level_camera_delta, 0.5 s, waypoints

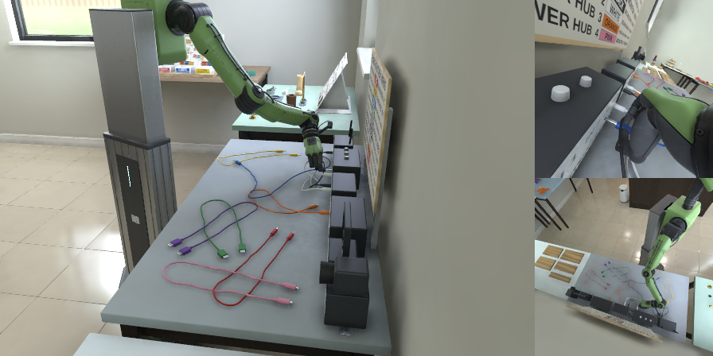R 203 629 1467, 21 95 -22, -12 -19 -97, 2, tips 18 34 106, 18 57 108, 7 45 63, -10 43 56. Base. Camera 663, 0 41 91, 100 0 0

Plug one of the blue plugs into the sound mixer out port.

R504500500500500500499t501509496i502490495m500501500r500500500 B500500500
